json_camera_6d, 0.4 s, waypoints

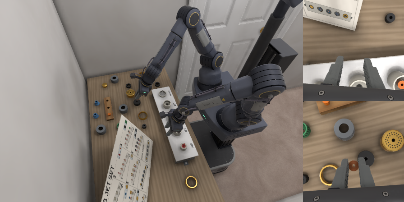R -86 -31 1126, -43 56 71, -5 -79 61, 17. L 86 154 970, -31 60 74, -8 -79 61, 35. Base. Camera 1812, 0 -61 -79
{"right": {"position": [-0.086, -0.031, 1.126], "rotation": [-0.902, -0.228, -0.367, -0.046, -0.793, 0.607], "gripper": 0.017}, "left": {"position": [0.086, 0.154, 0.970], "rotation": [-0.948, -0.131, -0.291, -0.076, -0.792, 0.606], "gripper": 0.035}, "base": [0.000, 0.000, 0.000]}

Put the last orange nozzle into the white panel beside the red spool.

{"right": {"position": [0.056, -0.023, 1.092], "rotation": [-0.884, -0.111, -0.455, -0.209, -0.776, 0.595], "gripper": 0.000}, "left": {"position": [-0.049, 0.112, 1.033], "rotation": [-0.900, -0.281, -0.334, 0.021, -0.792, 0.610], "gripper": 0.035}, "base": [0.000, 0.000, 0.000]}
